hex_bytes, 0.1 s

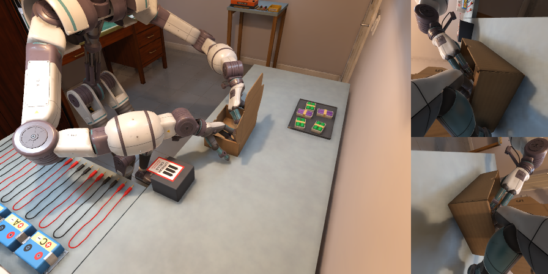R 94 709 729, 62 71 -34, 47 0 88, 60, tips 21 18 153, 29 99 155, 6 99 155. L 191 706 918, 62 71 -34, 48 0 88, 61, tips 21 -17 153, 30 -99 155, 6 -98 154. Base. Camera 1582, -1 66 75, 100 1 0

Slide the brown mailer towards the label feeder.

8008008008008008007E98008008008008008008008008008008008008008008007E980080080080080080080080080081A7CE800
